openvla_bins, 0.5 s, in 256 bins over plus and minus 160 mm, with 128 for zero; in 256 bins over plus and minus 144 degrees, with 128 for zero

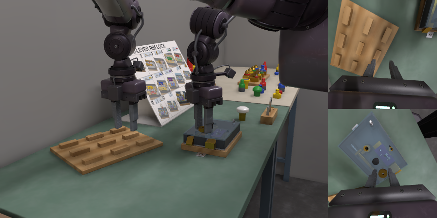R 111 50 865, 4 96 28, 49 23 -84, 32. L -101 42 814, 3 96 28, 88 11 -46, 39. Base. Camera 1208, -2 -96 -28

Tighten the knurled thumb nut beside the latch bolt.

128 128 128 126 74 112 73 128 128 128 128 128 128 90 128 128 128
